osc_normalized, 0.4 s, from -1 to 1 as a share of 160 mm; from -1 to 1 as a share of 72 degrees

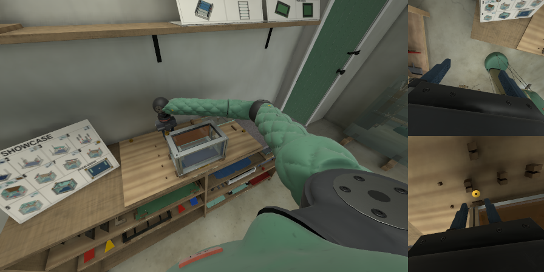R 768 -120 955, -9 0 -100, 1 -100 0, 38. L 496 602 1434, 0 0 -100, 0 -100 0, 110. Base. Head -27 43. Camera 135 -33 1537, 64 -33 -69, -45 -89 1

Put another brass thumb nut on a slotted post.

[-0.023, -0.001, -0.216, -0.001, 0.003, 0.001, 0.30, 0.000, 0.000, 0.000, 0.000, 0.000, 0.000, -1.00, 0.000, 0.000, 0.000, 0.000, 0.000]
